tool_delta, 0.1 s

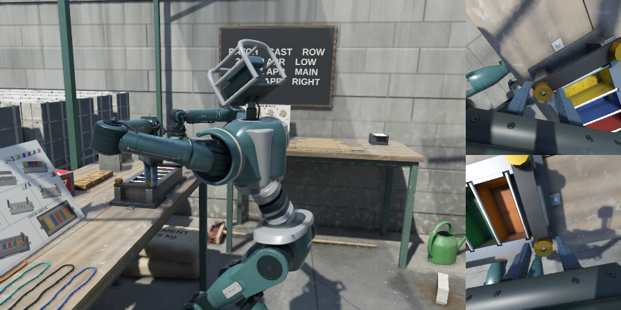R -243 380 1606, 0 100 0, 17 0 99, 44. L -297 378 1274, 0 100 0, -60 0 80, 44. Base. Camera 475, 0 21 98, 100 -2 0

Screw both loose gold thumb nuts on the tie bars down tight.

R500500491 L500500491 B500500500
